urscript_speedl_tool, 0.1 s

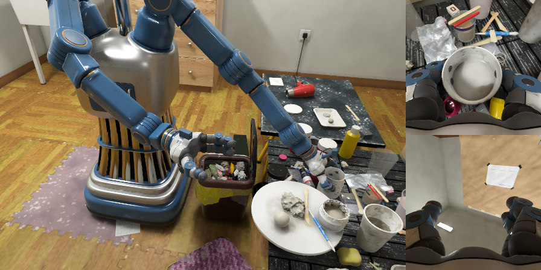R 33 437 499, 82 0 -57, 57 0 82, 100, tips 0 -62 116, 15 61 117, -15 61 118. L 473 707 713, 69 64 -33, -43 0 -90, 67, tips 0 46 116, 16 -42 117, -15 -46 117. Camera 777, 1 59 81, 100 -1 0

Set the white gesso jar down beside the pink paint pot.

speedl(in_tool([0.000, 0.000, 0.000, 0.00, 0.00, 0.00]), a=5) # right
rq_move(32) # right
set_thumb([0.000, 0.000, 0.000]) # right
set_index([0.000, 0.000, 0.000]) # right
set_middle([0.000, 0.000, 0.000]) # right
speedl(in_tool([0.000, 0.000, 0.000, 0.00, 0.00, 0.00]), a=5) # left
rq_move(138) # left
set_thumb([0.000, 0.000, 0.000]) # left
set_index([0.000, 0.000, 0.000]) # left
set_middle([0.000, 0.000, 0.000]) # left
